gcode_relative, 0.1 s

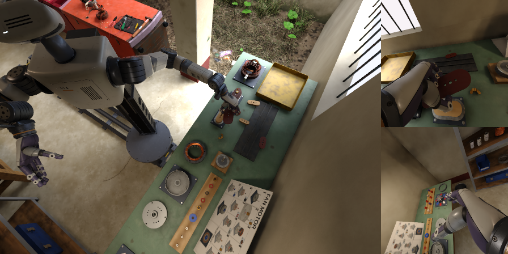R 454 -53 496, 53 73 -43, 66 -67 -33, 96, tips 15 -12 123, 21 106 124, 4 106 125, -13 107 122, -28 104 102. L 134 674 140, 37 -11 -92, -28 -96 0, 34, tips 16 -13 113, 16 -79 112, 6 -45 63, -10 -42 56, -22 -41 51. Base. Camera 590 453 1082, -39 -1 -92, 8 100 -5

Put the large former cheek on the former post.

T2 G91 G1 X-9.7 Y-3.2 Z0.0 A0.0 B0.4 C-4.1 S18.3
